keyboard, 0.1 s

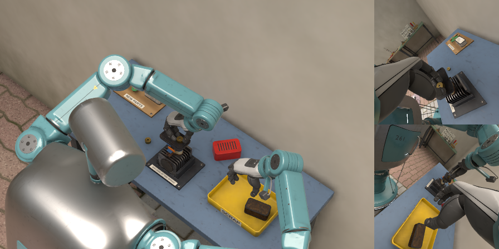R 177 1498 975, 0 100 0, -75 0 66, 53, tips 15 13 125, 21 81 125, 4 80 126. L -6 1513 1164, 0 100 0, 82 0 -57, 15, tips 16 -29 124, 22 -59 126, 4 -59 126. Base. Camera 1680, 1 78 63, 100 -1 0

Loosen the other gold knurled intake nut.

L> r2 s1 e3 z2 index 0 -1 0 middle 0 -1 0
